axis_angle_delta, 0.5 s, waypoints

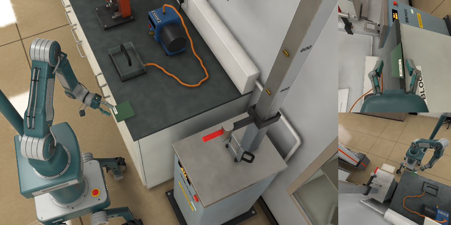R 325 177 29, 69 -67 -27, -38 -2 -92, 50. Base. Camera 334 -702 1439, 16 48 -86, 95 -32 0

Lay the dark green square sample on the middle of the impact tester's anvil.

position: 0.2 0.0 -1.0; rotation: -0.81 -0.35 0.47 1.8
base: 0.0 0.0 0.0
